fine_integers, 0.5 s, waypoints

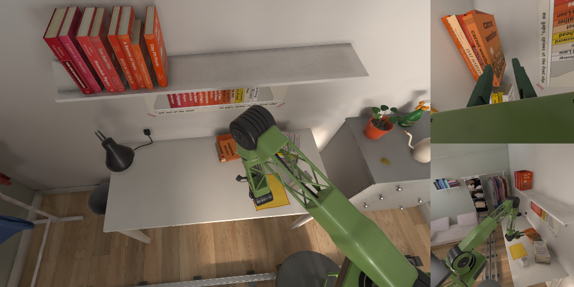R 765 -265 915, 77 -61 -20, 16 -12 98, 38. Base. Camera 549 298 2093, 29 -40 -87, -82 -57 -2
76523,-26480,91485,16381,7911,6429,3805,0,0,0

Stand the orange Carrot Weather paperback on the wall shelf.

77885,-27590,87299,15066,7231,6878,3805,5,7,-1
